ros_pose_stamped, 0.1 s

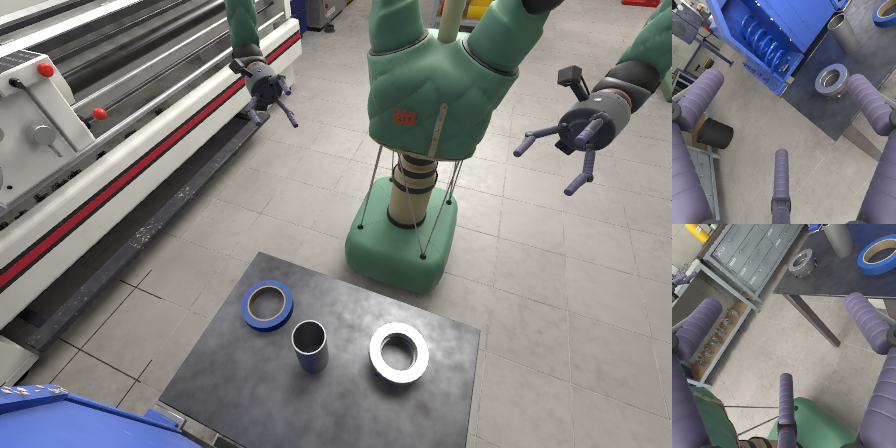R 410 -295 250, 64 75 -18, 74 -66 -12, 102. L 488 249 327, 88 -43 -20, -47 -84 -26, 102. Camera 976 88 661, -58 -26 -77, -38 92 -2
right_pose: {position: {x: 0.4098, y: -0.2954, z: 0.2500}, orientation: {x: -0.717, y: -0.276, z: -0.564, w: 0.303}}
right_gripper: {position: 0.1019}
left_pose: {position: {x: 0.4884, y: 0.2491, z: 0.3272}, orientation: {x: 0.723, y: -0.274, z: 0.631, w: 0.059}}
left_gripper: {position: 0.1020}

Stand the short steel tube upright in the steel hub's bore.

right_pose: {position: {x: 0.4095, y: -0.2960, z: 0.2205}, orientation: {x: -0.717, y: -0.276, z: -0.564, w: 0.302}}
right_gripper: {position: 0.1020}
left_pose: {position: {x: 0.4884, y: 0.2493, z: 0.2982}, orientation: {x: 0.723, y: -0.274, z: 0.632, w: 0.059}}
